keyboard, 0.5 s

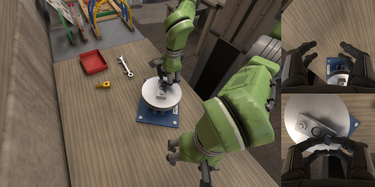R 116 478 428, 0 100 0, -37 0 93, 16, tips 18 -16 131, 18 16 131, -18 7 130, -18 -8 130. L 135 441 91, 0 100 0, -98 0 17, 62, tips 18 39 147, 18 -39 146, -18 -39 146, -18 39 146. Base. Camera 1416, 0 80 60, 100 0 0

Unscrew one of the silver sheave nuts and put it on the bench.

R> a3 r6 s16 e57 z10 thumb 0 -4 0 index 0 5 -1 middle 0 12 1 ring 0 -12 0
